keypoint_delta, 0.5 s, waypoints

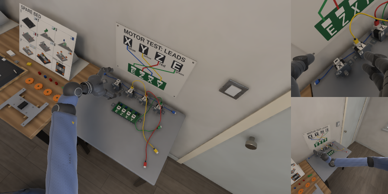R -71 717 547, 58 51 64, 38 52 -76, 113, tips 0 -70 177, 15 65 178, -15 65 178. Base. Camera 838, 12 83 54, 99 -15 0

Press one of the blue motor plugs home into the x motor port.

R460463588525600471361586358t500478500i500525500m500525500 B500500500
